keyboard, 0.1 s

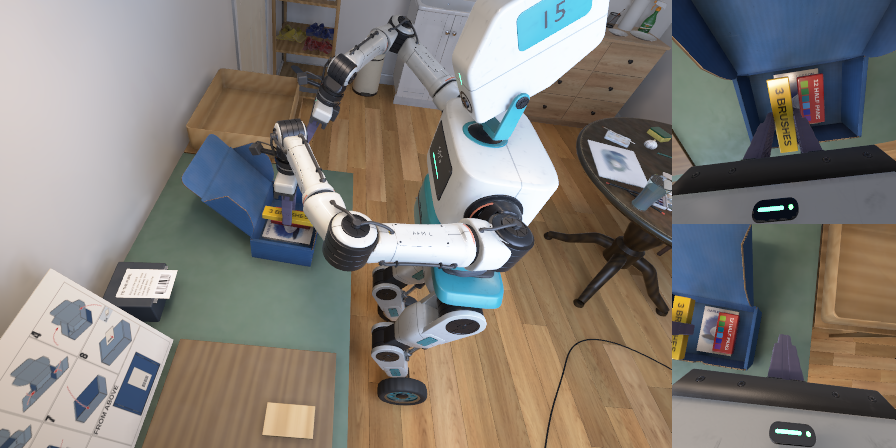R -26 654 901, -34 94 3, 9 0 100, 0. L -47 719 665, 0 100 0, 13 0 99, 34. Base. Camera 826, 8 74 66, 99 -11 0

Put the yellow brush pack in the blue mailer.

L> a1 f21 x6
